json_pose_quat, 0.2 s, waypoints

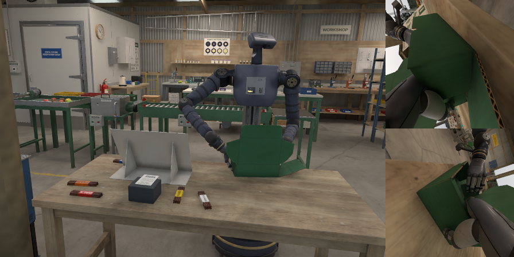R 474 -117 26, 37 22 -90, -34 93 9, 4, tips 15 40 123, 20 59 125, 4 58 124, -12 57 122, -28 59 109. L 455 122 42, 86 17 -48, -19 98 0, 2, tips 12 -41 122, 21 -58 125, 4 -57 125, -14 -56 123, -28 -55 110. Base. Camera 2011 -123 611, -96 -15 -23, -16 99 2
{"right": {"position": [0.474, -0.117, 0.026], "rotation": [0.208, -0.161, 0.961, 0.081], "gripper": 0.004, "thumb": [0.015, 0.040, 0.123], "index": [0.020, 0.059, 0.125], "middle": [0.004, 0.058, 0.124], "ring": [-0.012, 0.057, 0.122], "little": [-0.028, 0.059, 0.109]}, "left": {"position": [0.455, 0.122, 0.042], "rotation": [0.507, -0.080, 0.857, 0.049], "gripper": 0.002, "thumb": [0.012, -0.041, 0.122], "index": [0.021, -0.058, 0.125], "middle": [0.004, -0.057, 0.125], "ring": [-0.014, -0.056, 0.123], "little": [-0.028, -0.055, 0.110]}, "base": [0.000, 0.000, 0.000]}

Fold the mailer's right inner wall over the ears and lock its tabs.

{"right": {"position": [0.474, -0.113, 0.022], "rotation": [0.244, -0.167, 0.952, 0.085], "gripper": 0.000, "thumb": [0.019, 0.054, 0.118], "index": [0.020, 0.049, 0.121], "middle": [0.004, 0.056, 0.123], "ring": [-0.012, 0.057, 0.121]}, "left": {"position": [0.454, 0.122, 0.034], "rotation": [0.527, -0.075, 0.845, 0.050], "gripper": 0.010, "thumb": [0.012, -0.036, 0.122], "index": [0.021, -0.064, 0.125], "middle": [0.004, -0.063, 0.125], "ring": [-0.014, -0.062, 0.122], "little": [-0.028, -0.061, 0.110]}}
